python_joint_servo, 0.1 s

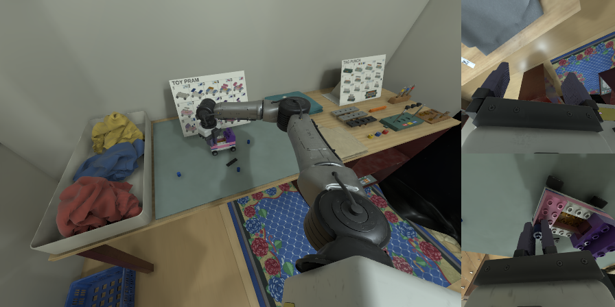R joints 84 77 -90 88 -91 86 33, 476 -554 88, -3 1 -100, -35 -94 0, 14. L joints 2 114 10 116 117 -90 28, 366 446 307, 0 0 -100, 0 -100 0, 94. Torso joints 228. Head -69 47. Camera 189 -74 597, 25 -63 -73, -93 -36 0
right.servo_j([1.463, 1.336, -1.564, 1.544, -1.582, 1.496, 0.569])
right.gripper.move(0.014)
left.servo_j([0.038, 1.997, 0.177, 2.027, 2.046, -1.566, 0.485])
left.gripper.move(0.094)
torso.move(0.228)
head.move(-1.198, 0.821)

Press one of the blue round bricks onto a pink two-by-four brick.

right.servo_j([1.456, 1.335, -1.566, 1.543, -1.584, 1.486, 0.569])
right.gripper.move(0.007)
